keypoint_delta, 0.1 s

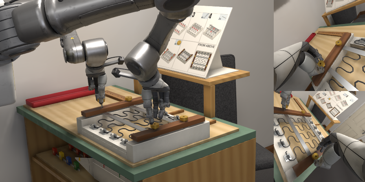R 32 458 1354, -1 100 0, 44 0 90, 36, tips 14 25 134, 25 76 135, 7 77 135, -11 43 71. L -156 464 1613, -1 100 3, 18 3 -98, 19, tips 15 -31 134, 26 -66 136, 7 -65 135, -11 -47 60. Base. Camera 592, -1 26 96, 100 5 0

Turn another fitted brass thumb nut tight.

R500500501502500503498500495t500500500i500500500m500500500r500500500 L501500502497499515502500485t500484495i497511496m500506498r500500500 B500500500
